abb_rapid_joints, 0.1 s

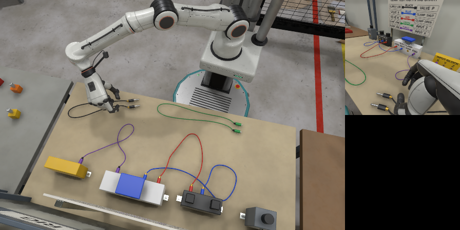R joints 55 64 49 -105 -106 133, 550 -417 890, -18 41 -89, 91 42 1, 13, tips 25 42 155, 24 91 157, 9 61 105, -14 57 94, -30 56 85. Torso joints 522. Base. Camera 949 29 1875, -40 -16 -90, -35 94 -1
MoveAbsJ [54.7,63.8,48.7,-104.7,-105.7,133.1], vmax, fine, tool0;
g_MoveTo 13.3;
Set_thumb [24.7,41.8,154.8];
Set_index [24.4,91.4,157.0];
Set_middle [9.0,61.3,105.3];
Set_ring [-13.9,57.4,93.9];
Set_little [-30.4,55.6,84.7];
Set_torso [522.1];
Set_base [0.0,0.0,0.0];

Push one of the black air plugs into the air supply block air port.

MoveAbsJ [53.9,66.7,45.9,-106.0,-107.7,130.5], vmax, fine, tool0;
g_MoveTo 13.2;
Set_index [24.3,90.9,156.9];
Set_middle [8.6,61.5,105.6];
Set_ring [-14.0,57.4,94.0];
Set_little [-30.1,55.6,84.7];
Set_base [0.2,0.0,0.0];
